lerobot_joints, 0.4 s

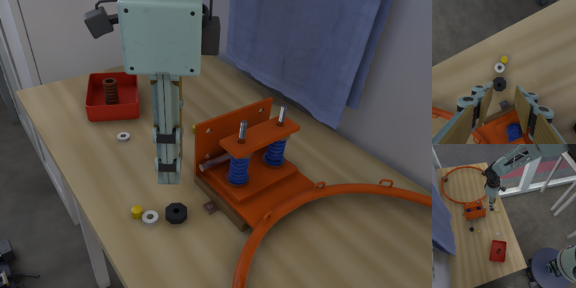R joints -41 47 93 0 39 -14, 660 558 122, 0 0 -100, -82 58 0, 41. Torso joints 160. Camera 1007 358 465, -61 50 -62, 60 80 5
{"j1.pos": -41.5, "j2.pos": 47.3, "j3.pos": 93.3, "j4.pos": 0.3, "j5.pos": 39.3, "j6.pos": -13.6, "grip.pos": 23, "t1.pos": 160.0}

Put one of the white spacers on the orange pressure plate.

{"j1.pos": -40.1, "j2.pos": 50.1, "j3.pos": 98.1, "j4.pos": -0.4, "j5.pos": 31.8, "j6.pos": -3.2, "grip.pos": 23, "t1.pos": 160.0}
